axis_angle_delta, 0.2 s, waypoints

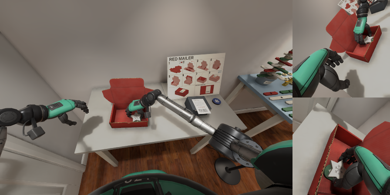R 455 3 32, 0 0 -100, 29 96 0, 58, tips 15 10 124, 21 83 126, 4 83 126, -13 84 122, -27 85 109. L 400 258 173, 14 -12 -98, -74 64 -18, 53, tips 15 -13 124, 21 -81 125, 4 -81 125, -13 -81 122, -27 -83 109. Base. Head -8 46. Camera 99 -11 606, 65 -10 -75, -14 -99 1

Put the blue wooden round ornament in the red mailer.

right position: 0.1 0.0 5.9; gripper: 5.8; thumb: 0.0 0.0 0.0; index: 0.0 0.0 0.0; middle: 0.0 0.0 0.0; ring: 0.0 0.0 0.0; little: 0.0 0.0 0.0
left position: 0.0 0.0 0.0; gripper: 5.3; thumb: 0.0 0.0 0.0; index: 0.0 0.0 0.0; middle: 0.0 0.0 0.0; ring: 0.0 0.0 0.0; little: 0.0 0.0 0.0
base: 0.0 0.0 0.0
